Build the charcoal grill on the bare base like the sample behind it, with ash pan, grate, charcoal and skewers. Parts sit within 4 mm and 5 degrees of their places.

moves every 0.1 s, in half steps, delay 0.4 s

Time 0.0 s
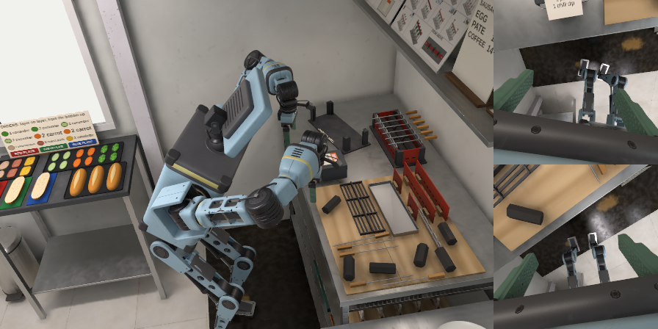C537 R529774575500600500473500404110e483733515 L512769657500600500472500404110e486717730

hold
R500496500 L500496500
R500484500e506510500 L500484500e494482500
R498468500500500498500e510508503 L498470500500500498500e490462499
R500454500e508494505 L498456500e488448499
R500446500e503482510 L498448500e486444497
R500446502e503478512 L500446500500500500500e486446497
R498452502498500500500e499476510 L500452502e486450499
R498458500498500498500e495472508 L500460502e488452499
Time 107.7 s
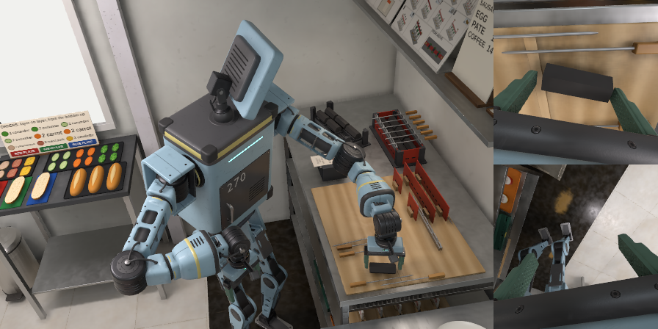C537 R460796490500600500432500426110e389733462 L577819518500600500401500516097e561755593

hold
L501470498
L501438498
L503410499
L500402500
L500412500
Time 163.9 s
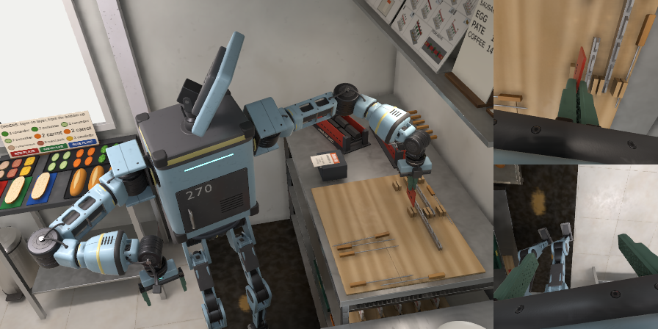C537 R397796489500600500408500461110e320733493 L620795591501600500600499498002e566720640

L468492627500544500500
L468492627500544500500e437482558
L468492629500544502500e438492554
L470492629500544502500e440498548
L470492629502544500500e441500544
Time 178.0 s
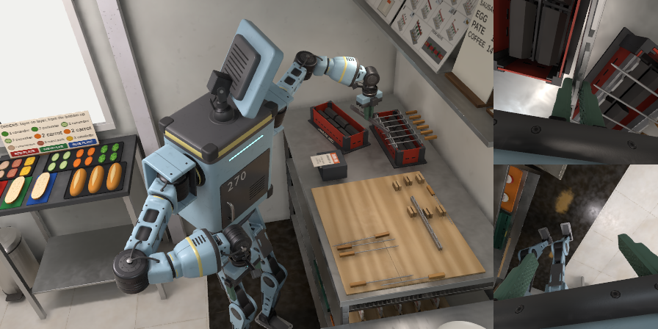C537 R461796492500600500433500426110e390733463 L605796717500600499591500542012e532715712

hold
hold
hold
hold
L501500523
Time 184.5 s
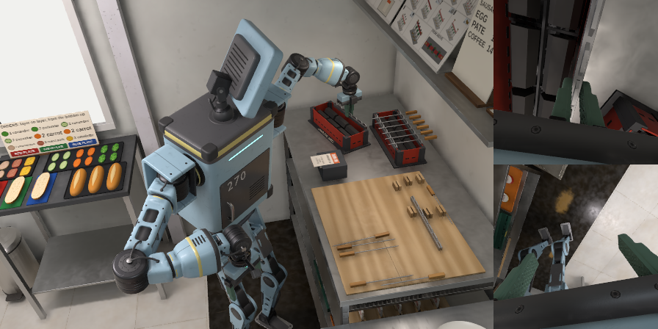C537 R461796492500600500433500426110e390733463 L591806742500600500593500538012e526719715

L497498503
L496498505
L499500504
L500504500
L501506498
L501508498
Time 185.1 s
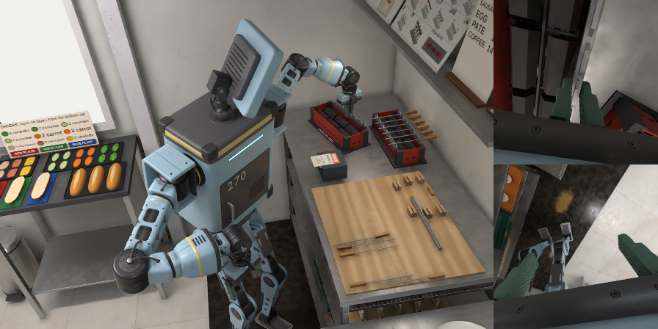C537 R461796492500600500433500426110e390733463 L590806743500600500593500538012e525719715

hold
hold
L501504498
L501498498
L501498496
L500498494
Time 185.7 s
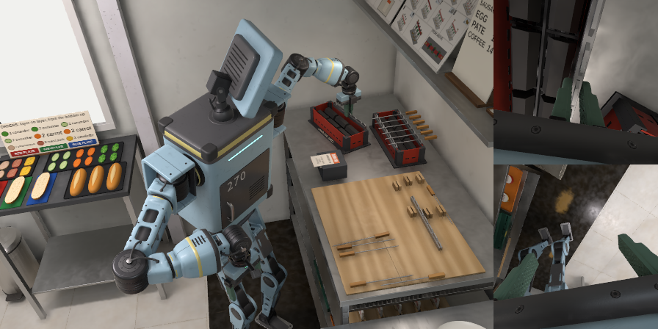C537 R461796492500600500433500426110e390733463 L590806743500600500593500538012e525719715

L497500495
L499504497
L500506500
L500508500
hold
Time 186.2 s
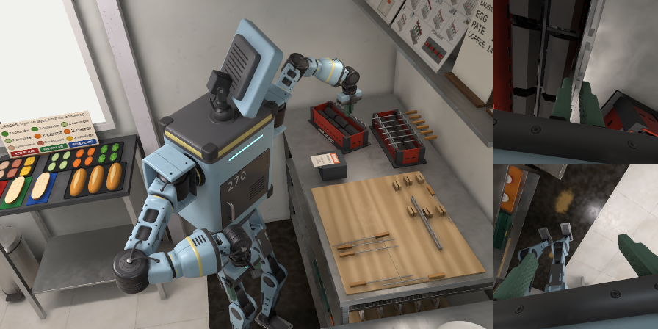C537 R461796492500600500433500426110e390733463 L590806742500600500593500538012e525719715

hold
L500504500
L500500500
L502498501
L506498502
L506500502
L502504501
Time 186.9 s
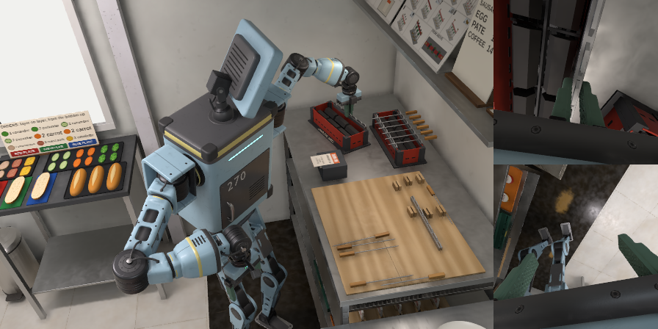C537 R461796492500600500433500426110e390733463 L590806742500600500593500538012e525719715

L502506501
L502508501
hold
hold
L502504501
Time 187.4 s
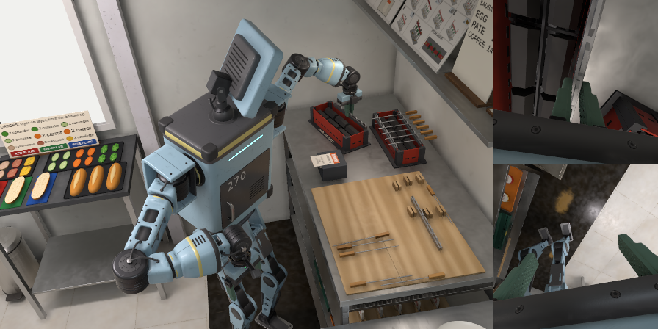C537 R461796492500600500433500426110e390733463 L591806742500600500593500538012e526719715

L503498499
L502498494
L501498490
L501500492
L501504496
L500506500
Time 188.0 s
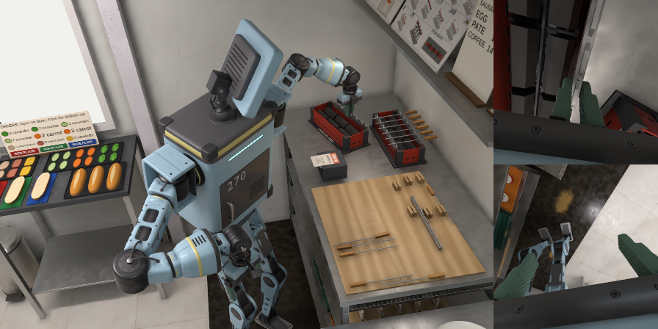C537 R461796492500600500433500426110e390733463 L591806742500600500593500538012e526719715

L500508500
hold
hold
L500504500
L499500502
L496498511
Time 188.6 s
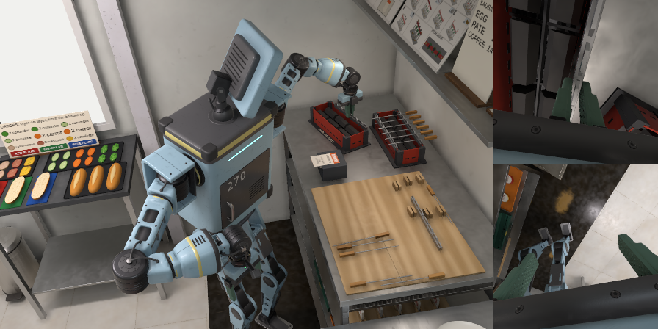C537 R461796492500600500433500426110e390733463 L591806741500600500593500538012e526719715

L492498518
L493502515
L496504507
L500506500
L501508498
hold
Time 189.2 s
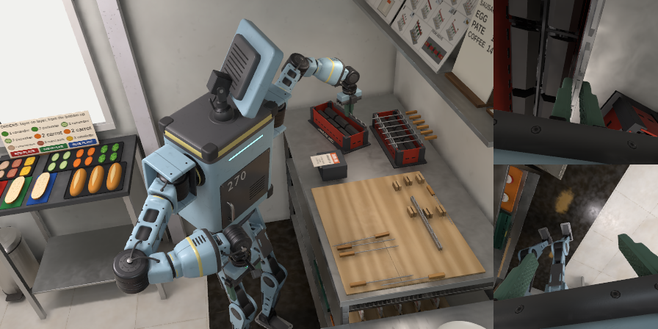C537 R461796492500600500433500426110e390733463 L590806743500600500593500538012e525719715

hold
L500502500
L500498500
L499498502
L499498504
L499500504
L500504500
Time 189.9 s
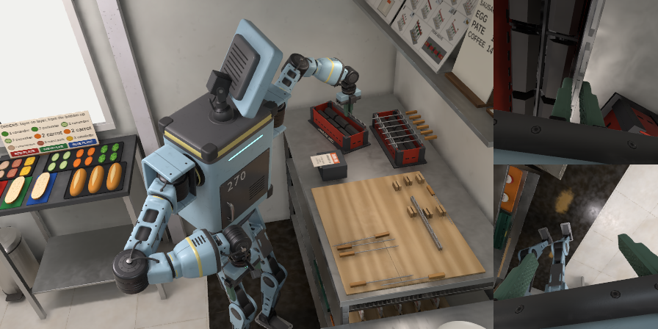C537 R461796492500600500433500426110e390733463 L590806744500600500593500538012e525719715

L500506500
L500508500
hold
hold
L500502500
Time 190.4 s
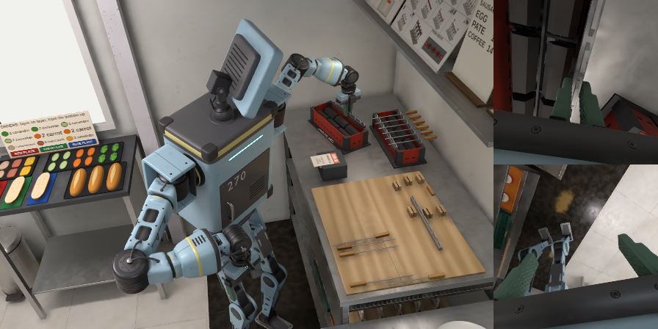C537 R461796492500600500433500426110e390733463 L590806744500600500593500538012e525720715

L500498500
L499498502
L497498503
L497500503
L499504502
L502506501
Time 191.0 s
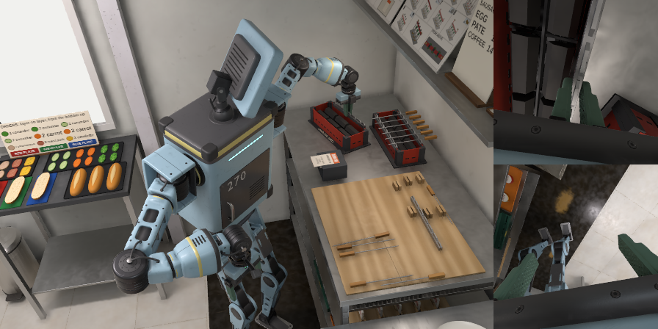C537 R462796492500600500433500426110e390733463 L590806744500600500593500538012e525719715

L500508500
hold
hold
L501502498
L500498500
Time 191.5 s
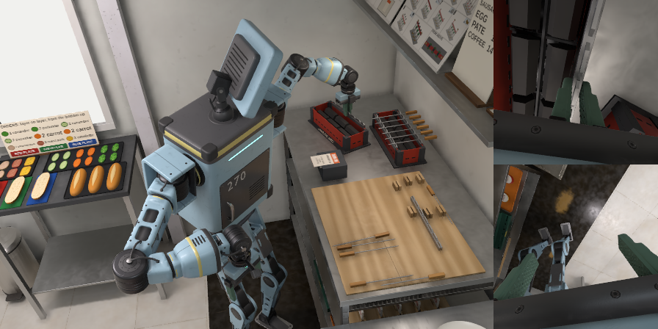C537 R461796492500600500433500426110e390733463 L589806745500600500593500538012e525720715

L499498504
L498498506
L499500504
L499504502
L500506500
L500506500
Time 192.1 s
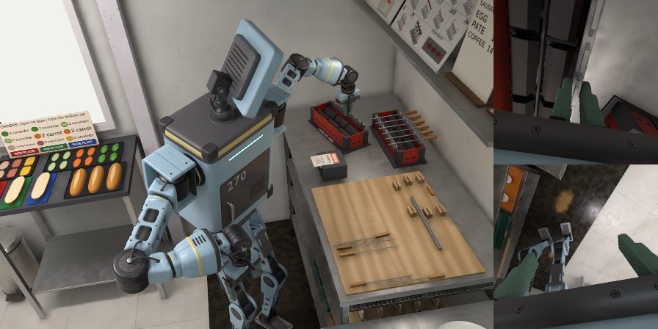C537 R462796492500600500433500426110e390733463 L589806745500600500593500538012e525720715

hold
hold
hold
L500506500
L500512500
